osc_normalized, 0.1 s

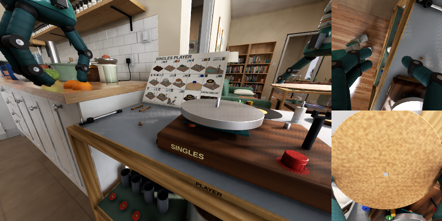R 506 -408 137, 0 1 -100, -100 -1 0, 126, tips 0 -92 134, 12 89 136, -12 89 136. L 416 196 176, 0 0 -100, 96 -28 0, 50, tips 0 34 145, 12 -33 147, -12 -32 147. Base. Head 0 19. Camera 193 0 181, 95 0 -32, 0 -100 0

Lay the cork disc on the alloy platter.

[-0.019, 0.098, 0.010, 0.000, 0.000, 0.000, -1.00, 0.000, 0.000, 0.000, 0.000, 0.000, 0.000, 0.000, 0.000, 0.000, 0.000, 0.000, 0.000, 0.000, 0.000, 0.000, 0.20, 0.000, 0.000, 0.000, 0.000, 0.000, 0.000, 0.000, 0.000, 0.000, 0.000, 0.000, 0.000, 0.000, 0.000]
